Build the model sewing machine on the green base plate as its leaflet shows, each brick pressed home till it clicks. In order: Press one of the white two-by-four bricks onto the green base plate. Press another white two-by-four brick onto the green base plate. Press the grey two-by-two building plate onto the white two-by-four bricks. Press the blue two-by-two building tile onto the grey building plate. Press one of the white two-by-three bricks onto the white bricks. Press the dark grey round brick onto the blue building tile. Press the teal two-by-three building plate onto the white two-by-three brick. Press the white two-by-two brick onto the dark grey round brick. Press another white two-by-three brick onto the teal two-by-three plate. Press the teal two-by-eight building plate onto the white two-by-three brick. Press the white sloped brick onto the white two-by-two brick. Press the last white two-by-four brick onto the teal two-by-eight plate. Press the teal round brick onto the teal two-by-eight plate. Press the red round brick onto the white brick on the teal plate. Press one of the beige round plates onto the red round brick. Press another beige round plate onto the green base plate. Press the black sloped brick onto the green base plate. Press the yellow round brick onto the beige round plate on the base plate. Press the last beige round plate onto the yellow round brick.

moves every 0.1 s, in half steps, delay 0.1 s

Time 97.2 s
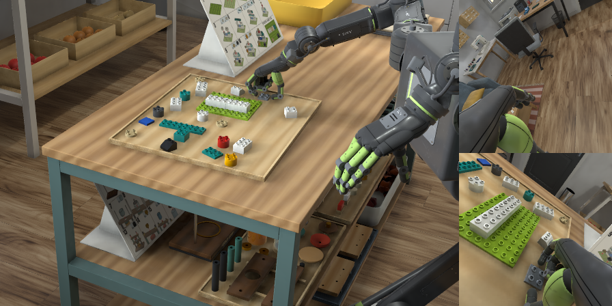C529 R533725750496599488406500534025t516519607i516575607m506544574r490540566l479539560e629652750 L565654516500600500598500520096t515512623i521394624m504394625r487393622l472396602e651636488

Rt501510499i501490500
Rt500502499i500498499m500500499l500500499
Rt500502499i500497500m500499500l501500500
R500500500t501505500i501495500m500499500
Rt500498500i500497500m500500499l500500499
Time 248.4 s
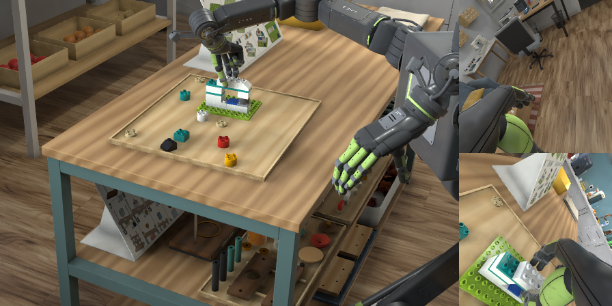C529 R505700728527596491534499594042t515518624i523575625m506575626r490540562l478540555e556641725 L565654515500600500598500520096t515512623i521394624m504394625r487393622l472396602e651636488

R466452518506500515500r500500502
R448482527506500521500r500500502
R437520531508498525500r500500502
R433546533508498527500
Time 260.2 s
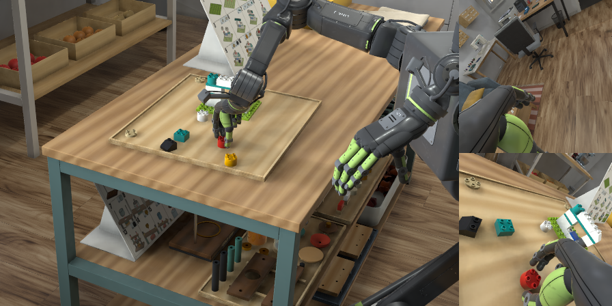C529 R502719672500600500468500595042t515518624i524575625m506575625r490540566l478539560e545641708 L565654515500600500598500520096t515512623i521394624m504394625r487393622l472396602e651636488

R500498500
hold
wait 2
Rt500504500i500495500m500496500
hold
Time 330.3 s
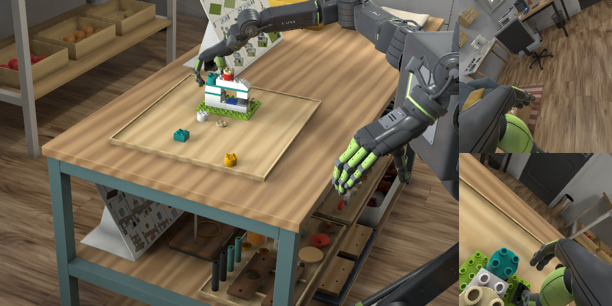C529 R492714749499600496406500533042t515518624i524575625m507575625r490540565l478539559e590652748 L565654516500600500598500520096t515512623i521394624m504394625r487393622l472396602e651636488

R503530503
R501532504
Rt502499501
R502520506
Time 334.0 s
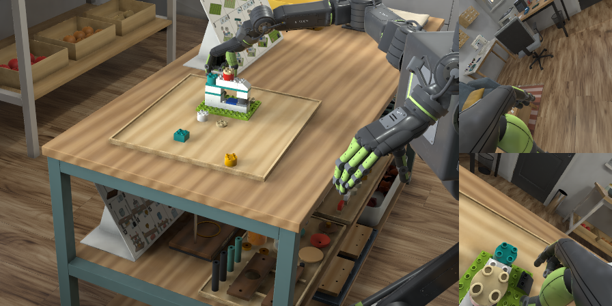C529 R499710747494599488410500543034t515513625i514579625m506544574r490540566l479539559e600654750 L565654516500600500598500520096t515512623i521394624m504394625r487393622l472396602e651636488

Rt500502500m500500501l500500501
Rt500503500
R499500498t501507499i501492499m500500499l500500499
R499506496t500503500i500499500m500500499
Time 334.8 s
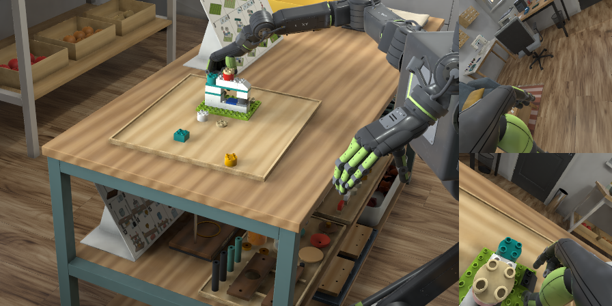C529 R499715746494599488409500542025t515519625i515574625m506543574r490540566l479539559e599654750 L565654516500600500598500520096t515512623i521394624m504394625r487393622l472396602e651636488

R500516500
R500508500
hold
hold
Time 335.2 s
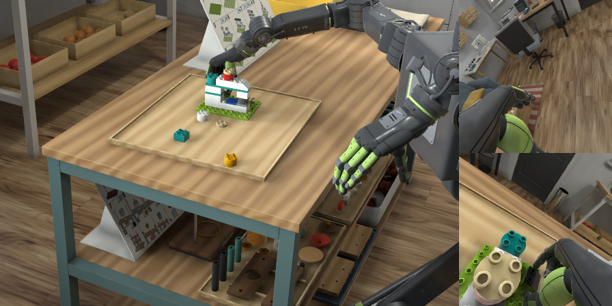C529 R499717746494599488410500543025t515519625i515574625m506543575r490540566l478539560e598654750 L565654516500600500598500520096t515512623i521394624m504394625r487393622l472396602e651636488

Rt500506500i500495500
hold
Rt500506500i500495500
Rt500505500i500494500
Rt500505500
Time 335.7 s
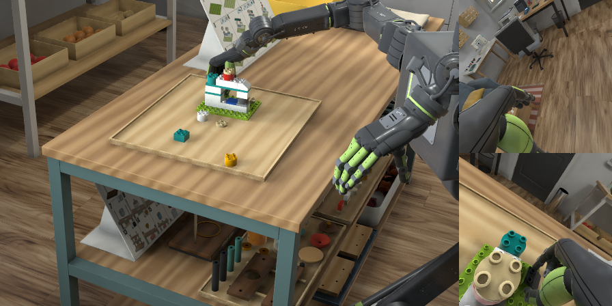C529 R499717746494599488409500543017t515525625i515570626m506543575r490540566l478539560e598654750 L565654516500600500598500520096t515512623i521394624m504394625r487393622l472396602e651636488

Rt500502499i500498499
Rt500509498i501491498m500500498r500500499l501500499
Rt501516495i502484495m500500497r500500497l501500497
Rt502521494i503480494m500500497
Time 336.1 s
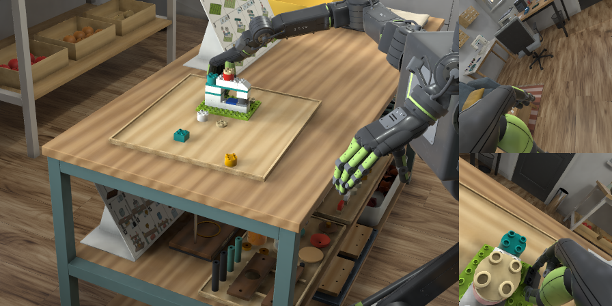C529 R499717746494599488409500543015t515526625i515568625m506543574r490540565l479539559e598654750 L565654516500600500598500520096t515512623i521394624m504394625r487393622l472396602e651636488

Rm500500497r500500497l501500497
R500494500i503480494m500500497r500500497l501500497
R500482500500494500500m500500497
R500472500499490498500m500500497r500500497l500500498
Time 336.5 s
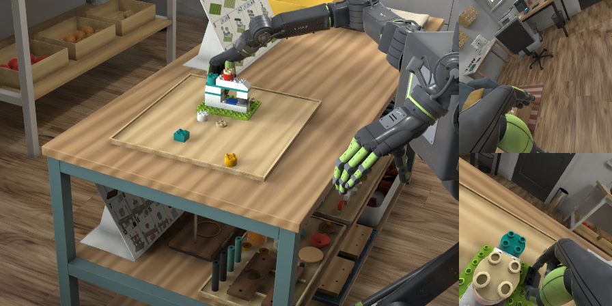C529 R499715746494599488409500541014t515527624i515568625m506543569r490540561l479539555e599654750 L565654516500600500598500520096t515512623i521394624m504394625r487393622l472396602e651636488

R500486500499488498500m500500497r500501497l500500498
R498506501500488500500
R499512503m500500497r500501498l500501498
hold
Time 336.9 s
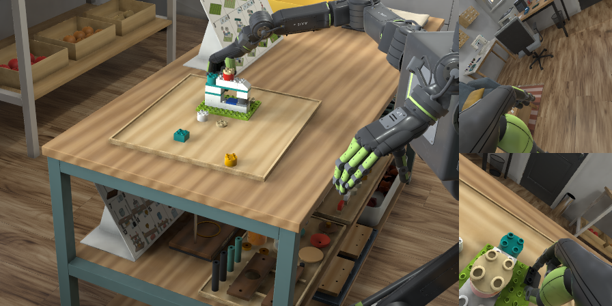C529 R499715747496599487406500534014t515527624i515567625m506544566r490540558l479539553e599654750 L565654516500600500598500520096t515512623i521394624m504394625r487393622l472396602e651636488

hold
Rm500501498r499501499l500501499
hold
R501498497495500504500
R501500497491500506500r500502499l500501499
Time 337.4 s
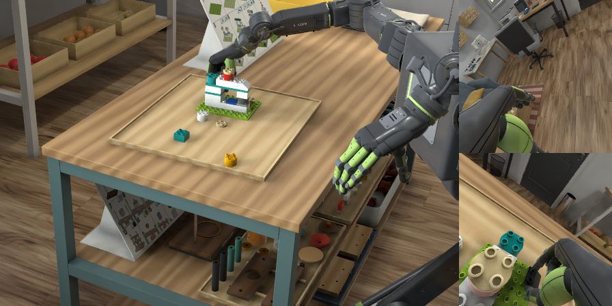C529 R499715747495599486406500534014t515527624i515567625m506544563r490541557l478541552e599654750 L565654516500600500598500520096t515512623i521394624m504394625r487393622l472396602e651636488

R502504499
R500506500498500501500
hold
R499500498
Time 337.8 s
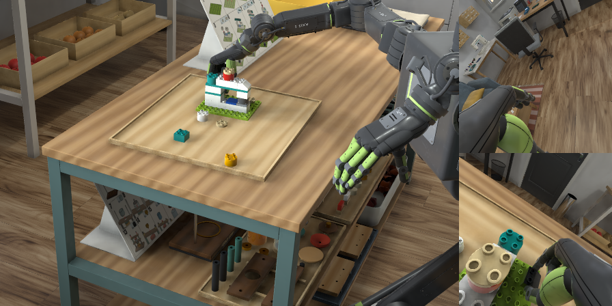C529 R499716746493598483406499534014t515527624i515567625m506545563r490543556l478542551e600654750 L565654516500600500598500520096t515512623i521394624m504394625r487393622l472396602e651636488

hold
hold
R500500500500498500500
R500502500
R500504500
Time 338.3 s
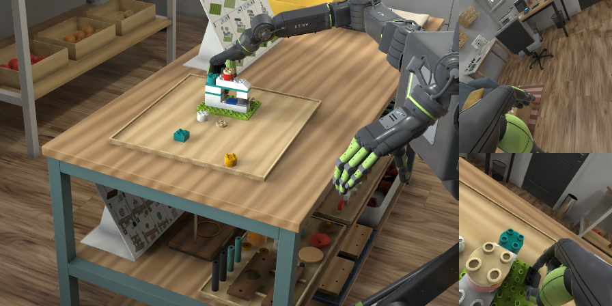C529 R499717746493598483406499533014t515527624i515567625m506545563r490543556l478542551e600654750 L565654516500600500598500520096t515512623i521394624m504394625r487393622l472396602e651636488

R500506500
R499510498
R499514498
R500520500500500500500
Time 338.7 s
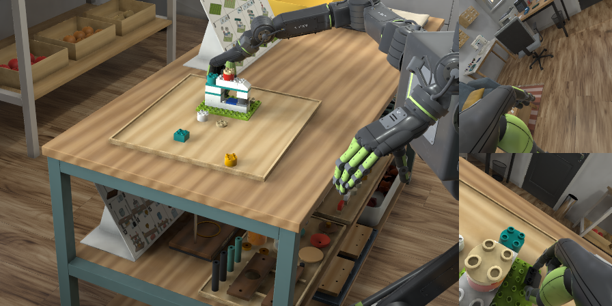C529 R499718746493598483406499533014t515527624i515567625m506545563r490543556l478542551e599654750 L565654516500600500598500520096t515512623i521394624m504394625r487393622l472396602e651636488

R500526500
hold
hold
R501512502
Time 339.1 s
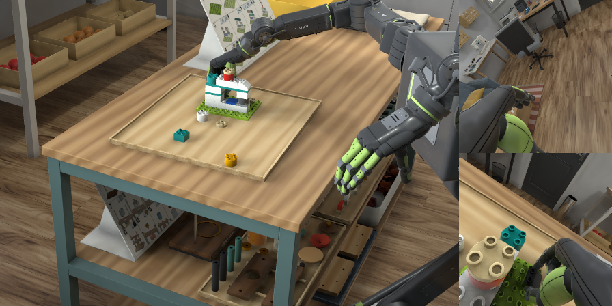C529 R499718746491598483406498534014t515527624i515567625m506545563r490543556l478542551e599654750 L565654515500600500598500520096t515512623i521394624m504394625r487393622l472396602e651636488

R503504501
R502502499
hold
hold
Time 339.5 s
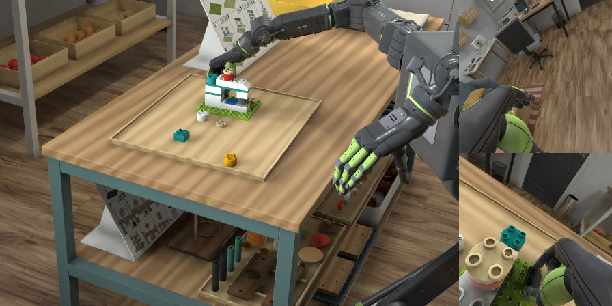C529 R499718746492598483406499533014t515526624i515567625m506545563r490543556l478542551e599654750 L565654516500600500598500520096t515512623i521394624m504394625r487393622l472396602e651636488

hold
Rt501511498i502490498
Rt500499500i500499500
Rt500498500i500502500
Rt500496500i500504500
R500502500t500493500i500506500m500499503r500499502l500499501
Rt500492500i500506500m500500506r500497503l501497503
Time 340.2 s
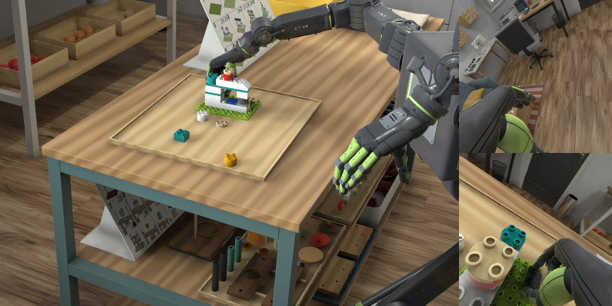C529 R499718746492598483406499533018t515524624i515571625m506545563r490543556l478542551e599654750 L565654516500600500598500520096t515512623i521394624m504394625r487393622l472396602e651636488

Rt500493500i500503500m500498507r500499505l500499504
Rt500498500m500500506r500499503l500499503
R499482498t500501500m500500505r500500502l501500506
R499454498m500501504r500501504
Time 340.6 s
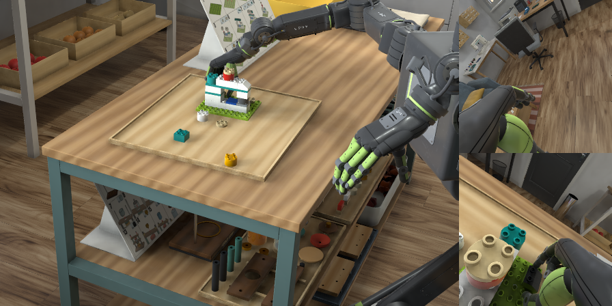C529 R499719746493598483406499533027t515517624i515575625m506543571r490541561l478540555e599654750 L565654516500600500598500520096t515512623i521394624m504394625r487393622l472396602e651636488

R486452508r500500504
R465476520
R460500520
R480516508r500499501
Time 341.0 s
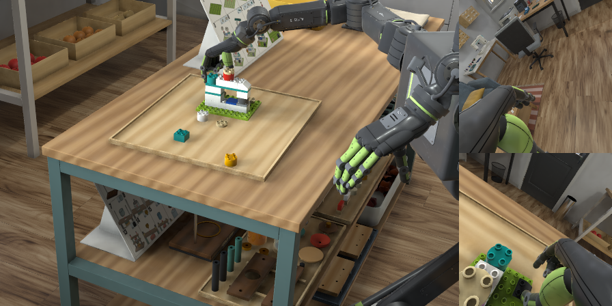C529 R494711749493598482406499533026t515519624i515575625m506544574r490541564l479539559e597654749 L565654516500600500598500520096t515512623i521394624m504394625r487393622l472396602e651636488

R496522500
R502524499r500499501
R502522499r500500501
R502526499
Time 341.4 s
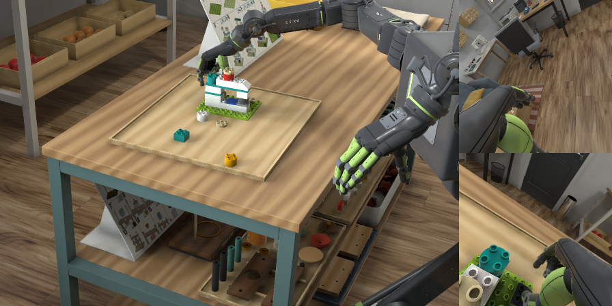C529 R493715750492598482406498533026t515519624i515575625m506544574r490540566l479539559e593653748 L565654515500600500598500520096t515512623i521394624m504394625r487393622l472396602e651636488

R499526498
hold
R500512500
R501490502
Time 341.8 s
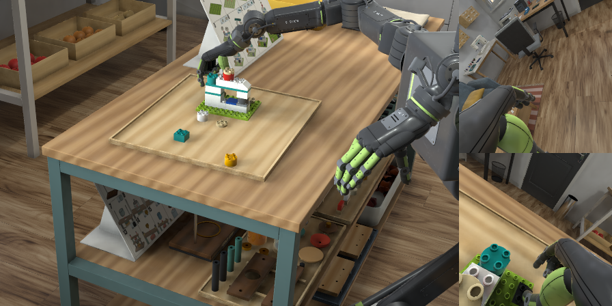C529 R493715750493598482406499533025t514519624i515575625m506544574r490540566l479540559e593653748 L565654515500600500598500520096t515512623i521394624m504394625r487393622l472396602e651636488

R506466498t502499501
R518448491
R522456489t500500501
R511476496t499500500
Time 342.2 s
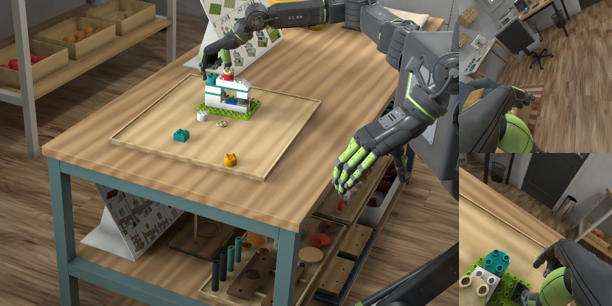C529 R495708749493598483406499533026t516519625i515575625m506544574r490540566l479540559e596653749 L565654516500600500598500520096t515512623i521394624m504394625r487393622l472396602e651636488

R501494497
hold
hold
hold
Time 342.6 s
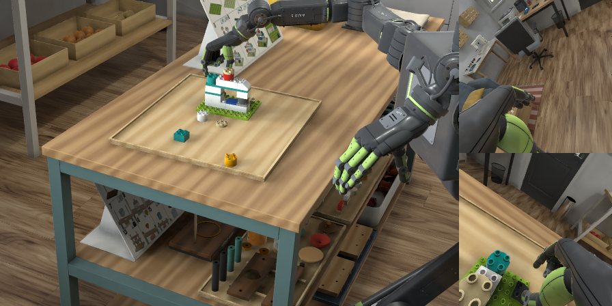C529 R496706748493598482406499533026t515519625i515575625m506544574r490540566l479540559e598653750 L565654516500600500598500520096t515512623i521394624m504394625r487393622l472396602e651636488

hold
Rt500497500i500504501m500500504
Rt500488501i503515502m499502521
Rt500477500i504521501m498522542
Rt501477500i507524498m499555545
Rt500480498i506517497m501553529
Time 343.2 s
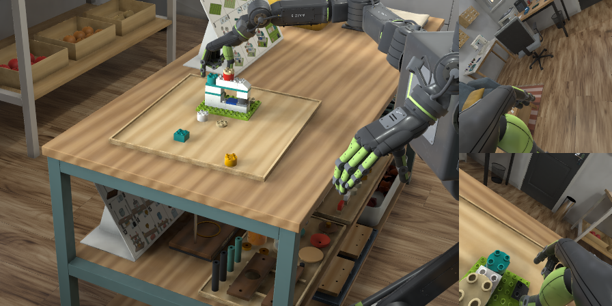C529 R496706748493598482406499533046t515507626i517589627m505546597r490540566l479540559e598653750 L565654516500600500598500520096t515512623i521394624m504394625r487393622l472396602e651636488

Rm502540508
Rm501518499
hold
R500494500t500505501i500494501m500494500
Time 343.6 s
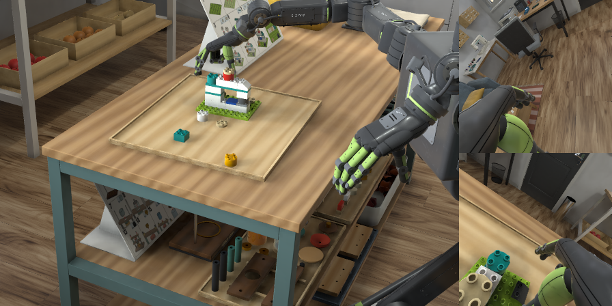C529 R496706748493598482406499533096t515488623i523605625m506603625r490540566l479540559e598653750 L565654516500600500598500520096t515512623i521394624m504394625r487393622l472396602e651636488

R500468500t500516501i500487500m500487500
R500438500i500489500m500487500
R501414497502500499500t500512500i501494499m500488500
R501400491504500499500t500512500i501491499m500488500
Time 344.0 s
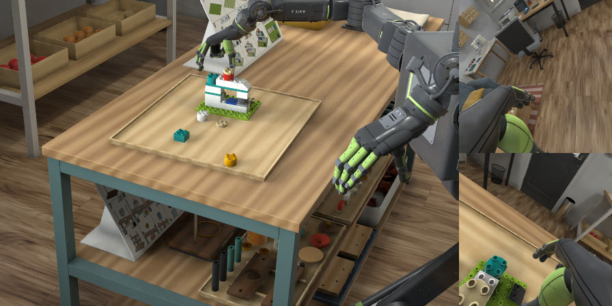C529 R496700748493598482406499533077t515501624i523592626m506594625r490540566l479540559e598653750 L565654516500600500598500520096t515512623i521394624m504394625r487393622l472396602e651636488

R502410467506500498500t500514500i500489500m500488500
R506432440t500512500i500489500m500488500
R508474417504500499500t500504500i500494500m500495500
R510510404506500498500t500502500i500495500m500495500
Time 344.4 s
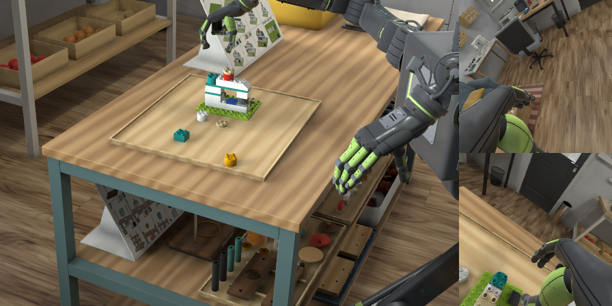C529 R497681741493599485406499533050t515516624i524581625m506580625r490540566l479540559e596652749 L565654516500600500598500520096t515512623i521394624m504394625r487393622l472396602e651636488

R512528399506498498500t500498500i500499500m501500500
R512532399503498497500t501507499i500496499m500496499r500500499l500500499
R510534399503500497500t500502500i500497500m500499500r499500500l500499500
R510532399506500498500t500508499i500496499m500496499r500500499l500500499
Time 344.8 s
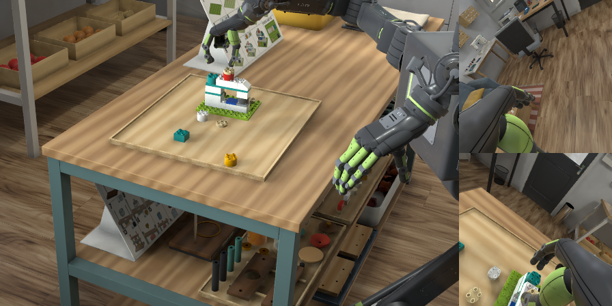C529 R499686720495599489406499533044t515517624i524577625m506576625r490540566l479540559e593651748 L565654516500600500598500520096t515512623i521394624m504394625r487393622l472396602e651636488

R512532399506498498500t500499500i500501500m500501500r500500501l500500501e455486483 Le498500501
R512532399503498497500i500500501
R510530399504500499500i500501501
R513536401505500496500
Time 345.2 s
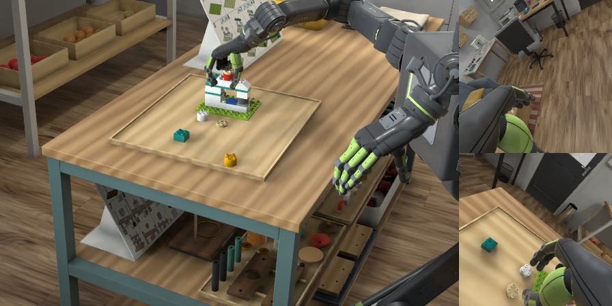C529 R501693698497600493405499532039t515521624i524575625m506575625r490540566l479539560e583649745 L565654516500600500598500520096t515512623i521394624m504394625r487393622l472396602e651636488

R513534401m500500501
R513532401504500499500
R511530401504500499500e424488442
R511532401504498499500
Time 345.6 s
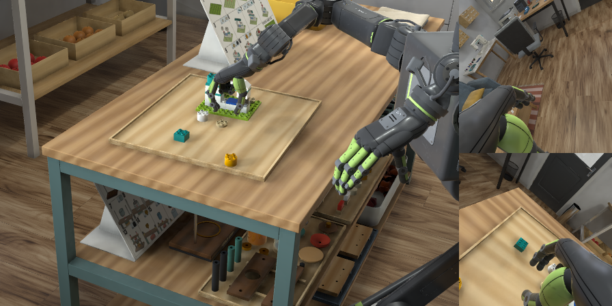C529 R504701676498600497406500533041t515519624i524575626m506575625r490540566l479539560e567647736 L565654515500600500598500520096t515512623i521394624m504394625r487393622l472396602e651636488

R512532405504500499500
R513534411503500497500
R509532434
R506530459
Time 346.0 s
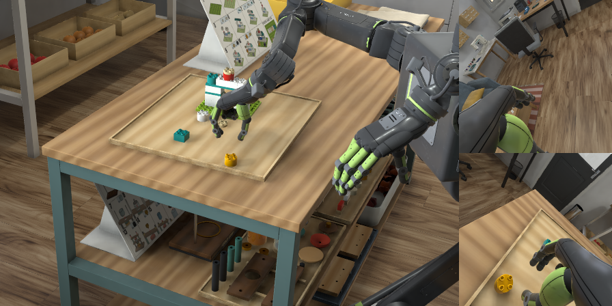C529 R506708654500600500405500532041t515519624i524575626m506575626r490540566l479539560e551647719 L565654515500600500598500520096t515512623i521394624m504394625r487393622l472396602e651636488

R503520481
hold
hold
hold
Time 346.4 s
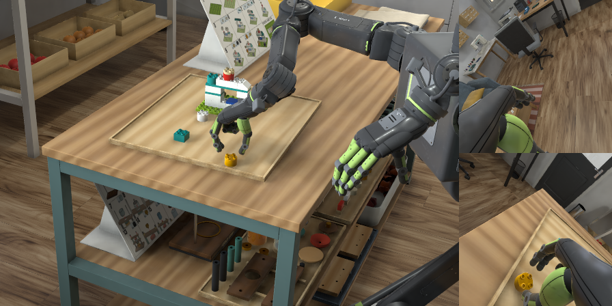C529 R507713649500600500405500532041t515519624i524575626m506575626r490540566l479539560e547649714 L565654515500600500598500520096t515512623i521394624m504394625r487393622l472396602e651636488

hold
R500498500
R502502499
R502508499
R503516501
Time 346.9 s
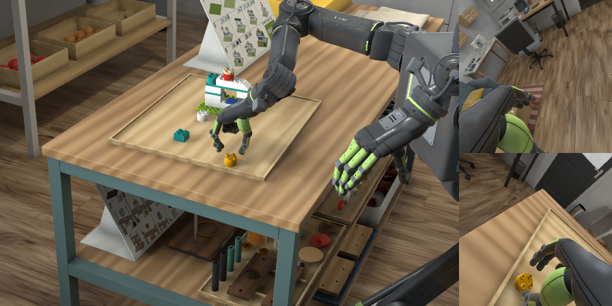C529 R507713649500600500405500532041t515519624i524575626m506575626r490540566l479539560e547649714 L565654515500600500598500520096t515512623i521394624m504394625r487393622l472396602e651636488

R503522501
R503524501
R501522502
R501514502
